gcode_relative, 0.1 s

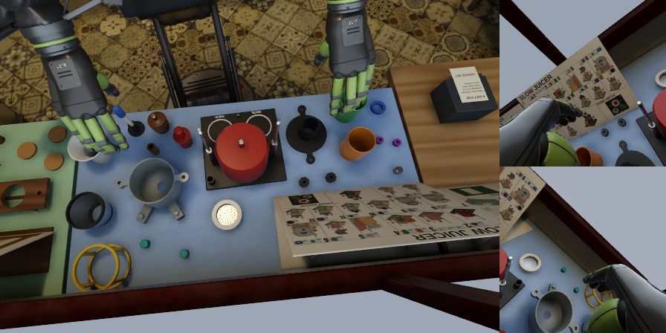R 471 -141 1069, 0 1 -100, 100 0 0, 96, tips 15 -12 123, 21 106 124, 4 106 125, -13 107 122, -28 104 102. L 497 271 1060, 0 0 -100, -100 0 0, 96, tips 15 12 123, 21 -106 124, 4 -106 125, -13 -107 122, -28 -104 102. Base. Camera 759 57 1513, -28 5 -96, 24 97 -2

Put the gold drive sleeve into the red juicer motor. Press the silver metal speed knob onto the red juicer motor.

T1 G91 G1 X0.2 Y1.5 Z0.1
T2 G91 G1 X0.2 Y1.5 Z-0.5
M100 (base) 5.0 19.7 -1.0
